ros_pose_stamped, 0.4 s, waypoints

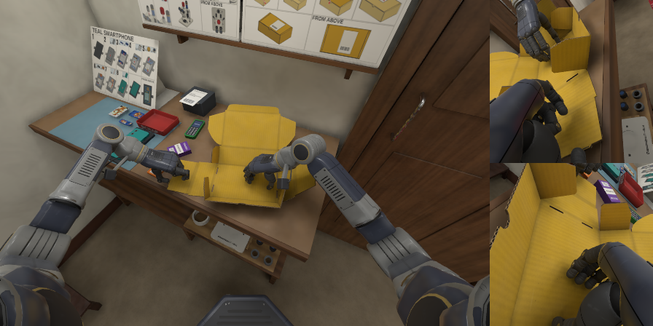R 497 -45 17, 1 -1 -100, 42 91 0, 52, tips 14 13 124, 21 80 125, 4 79 125, -13 80 122, -27 82 109. L 506 237 16, 0 -19 -98, 2 98 -19, 29, tips 17 -16 107, 16 -77 107, 6 -44 75, -10 -40 67, -21 -39 60. Base. Head 0 50. Camera 111 8 586, 64 -1 -77, 0 -100 1
right_pose: {position: {x: 0.4965, y: -0.0450, z: 0.0172}, orientation: {x: 0.215, y: 0.977, z: -0.002, w: 0.005}}
right_gripper: {position: 0.0518}
right_thumb: {thumb_x: 0.0141, thumb_y: 0.0131, thumb_z: 0.1245}
right_index: {index_x: 0.0207, index_y: 0.0803, index_z: 0.1250}
right_middle: {middle_x: 0.0043, middle_y: 0.0794, middle_z: 0.1250}
right_ring: {ring_x: -0.0126, ring_y: 0.0803, ring_z: 0.1216}
right_little: {little_x: -0.0271, little_y: 0.0819, little_z: 0.1088}
left_pose: {position: {x: 0.5061, y: 0.2371, z: 0.0160}, orientation: {x: 0.010, y: 0.995, z: -0.098, w: 0.000}}
left_gripper: {position: 0.0288}
left_thumb: {thumb_x: 0.0172, thumb_y: -0.0165, thumb_z: 0.1073}
left_index: {index_x: 0.0160, index_y: -0.0771, index_z: 0.1074}
left_middle: {middle_x: 0.0064, middle_y: -0.0435, middle_z: 0.0746}
left_ring: {ring_x: -0.0098, ring_y: -0.0403, ring_z: 0.0666}
left_little: {little_x: -0.0214, little_y: -0.0389, little_z: 0.0598}
base: {forward: 0.0000, left: 0.0000, turn_left: 0.000}
head: {pan: -0.001, tilt: 0.871}

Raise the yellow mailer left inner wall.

right_pose: {position: {x: 0.4955, y: -0.0439, z: 0.0031}, orientation: {x: 0.215, y: 0.977, z: 0.001, w: 0.002}}
right_gripper: {position: 0.0355}
right_thumb: {thumb_x: 0.0180, thumb_y: 0.0272, thumb_z: 0.1235}
right_index: {index_x: 0.0204, index_y: 0.0850, index_z: 0.1253}
right_middle: {middle_x: 0.0033, middle_y: 0.0804, middle_z: 0.1260}
right_ring: {ring_x: -0.0126, ring_y: 0.0801, ring_z: 0.1216}
left_pose: {position: {x: 0.5053, y: 0.2247, z: 0.0167}, orientation: {x: 0.014, y: 0.995, z: -0.104, w: -0.002}}
left_gripper: {position: 0.0256}
left_thumb: {thumb_x: 0.0158, thumb_y: -0.0182, thumb_z: 0.1055}
left_index: {index_x: 0.0159, index_y: -0.0766, index_z: 0.1077}
left_ring: {ring_x: -0.0098, ring_y: -0.0410, ring_z: 0.0661}
left_little: {little_x: -0.0211, little_y: -0.0387, little_z: 0.0603}
base: {forward: 0.0000, left: -0.0005, turn_left: -0.002}
